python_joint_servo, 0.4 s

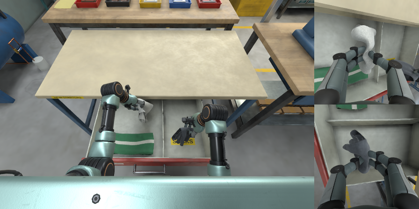R joints -8 -6 114 7 -98 0, 402 -162 821, 14 22 -97, 99 -2 14, 5, tips 0 -13 144, 12 10 145, -12 9 147. L joints 13 -7 87 15 -87 92, 534 102 821, 20 -38 -90, -4 -92 38, 5, tips 0 12 145, 12 -9 146, -12 -10 146. Torso joints 762. Base. Head 0 58. Camera 121 0 1509, 53 0 -85, 0 -100 0
right.servo_j([-0.137, -0.109, 1.984, 0.117, -1.704, 0.002])
right.gripper.move(0.005)
right.move_thumb(0.000, -0.013, 0.144)
right.move_index(0.012, 0.010, 0.145)
right.move_middle(-0.012, 0.009, 0.147)
left.servo_j([0.222, -0.126, 1.522, 0.266, -1.523, 1.600])
left.gripper.move(0.005)
left.move_thumb(0.000, 0.012, 0.145)
left.move_index(0.012, -0.009, 0.146)
left.move_middle(-0.012, -0.010, 0.146)
torso.move(0.762)
base.move(0.000, 0.000, 0.000)
head.move(0.001, 1.013)

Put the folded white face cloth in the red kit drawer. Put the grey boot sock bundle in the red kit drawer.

right.servo_j([-0.131, -0.118, 1.733, 0.060, -1.428, -0.025])
right.gripper.move(0.000)
right.move_thumb(0.000, 0.000, 0.139)
right.move_index(0.012, 0.001, 0.141)
right.move_middle(-0.012, -0.004, 0.141)
left.servo_j([0.242, -0.065, 1.263, 0.313, -1.301, 1.524])
left.gripper.move(0.000)
left.move_thumb(0.000, -0.002, 0.138)
left.move_index(0.012, 0.001, 0.141)
left.move_middle(-0.012, 0.001, 0.142)
